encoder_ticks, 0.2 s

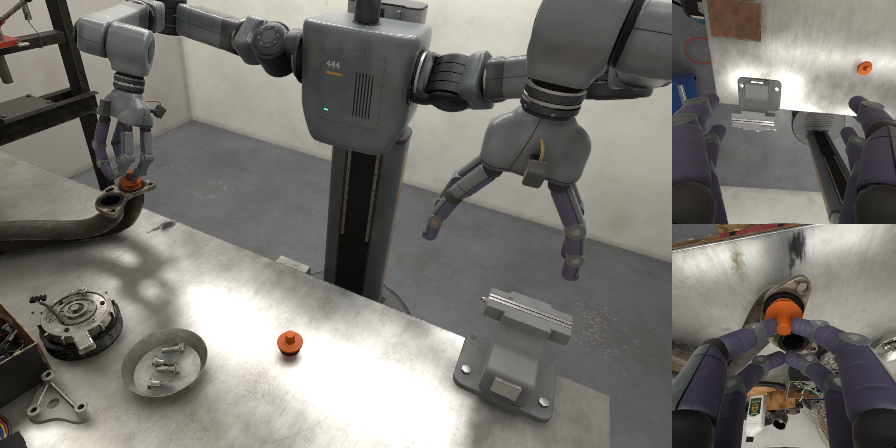R joints 47 99 -39 122 -93 78 128, 514 -382 174, 34 -6 -94, 19 98 0, 12, tips 22 -15 175, 22 16 175, -22 8 172, -22 -7 172. L joints 132 59 -117 75 -73 105 -77, 620 397 341, 0 0 -100, 0 -100 0, 151, tips 22 88 176, 22 -88 176, -22 -88 176, -22 88 176. Torso joints 652. Camera 1132 347 682, -76 -27 -59, -38 92 7
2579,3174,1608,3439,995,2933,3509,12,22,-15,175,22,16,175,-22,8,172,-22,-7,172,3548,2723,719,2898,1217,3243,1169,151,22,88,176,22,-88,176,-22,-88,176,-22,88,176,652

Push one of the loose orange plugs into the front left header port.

2568,3176,1594,3441,984,2911,3512,0,22,0,168,22,-5,166,-22,-5,166,-22,6,166,3546,2720,719,2895,1217,3243,1168,151,22,88,176,22,-88,176,-22,-88,176,-22,88,176,652
